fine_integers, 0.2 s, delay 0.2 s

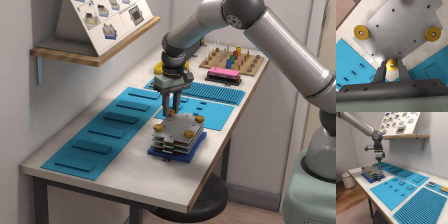R 547 -135 83, 1 0 -100, 57 82 0, 27. Camera 67 1387 839, 28 -86 -43, -94 -33 5
54749,-13458,8252,9397,29913,-30,2714

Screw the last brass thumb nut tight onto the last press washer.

54747,-13465,8153,9139,29993,-28,4214
